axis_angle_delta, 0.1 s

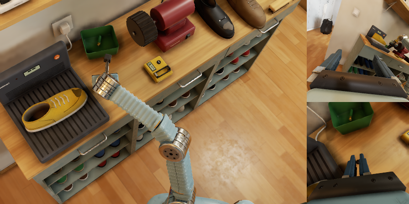R 446 -578 937, 16 -56 -81, -96 -28 0, 14. L 505 242 925, 57 -82 -7, -76 -56 32, 94. Camera 280 70 2169, -3 -42 -91, -99 -12 9

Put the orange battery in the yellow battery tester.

right position: 0.0 0.1 -0.1; gripper: 1.1
left position: 0.0 0.0 0.0; rotation: -0.24 -0.97 -0.05 0.1
